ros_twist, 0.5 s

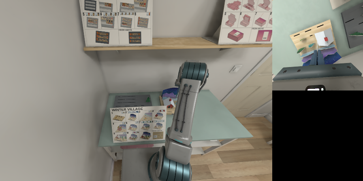R 594 -278 227, 0 1 -100, 34 94 1, 2. Base. Head -3 43. Camera 6 146 811, 73 -4 -68, -5 -100 0

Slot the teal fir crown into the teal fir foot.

twist: {linear: {x: 0.010, y: -0.091, z: -0.083}, angular: {x: 0.00, y: 0.00, z: 0.43}}
gripper: {position: 0.000}
cmd_vel: {linear: {x: 0.000, y: 0.000}, angular: {z: 0.000}}
head: {pan: 0.00, tilt: 0.00}
